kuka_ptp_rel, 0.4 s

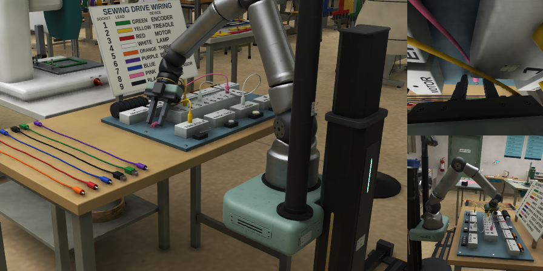R joints 20 25 21 109 29 62 58, 482 105 30, -16 56 -81, -96 -28 0, 30. Torso joints 342. Base. Camera -645 1133 539, 63 -70 -34, -74 -67 1

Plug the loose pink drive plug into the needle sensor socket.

PTP_REL {A1 -0.01, A2 0.03, A3 -0.01, A4 -0.03, A5 -0.01, A6 0.07, A7 -0.06}
GRIP(0.2)
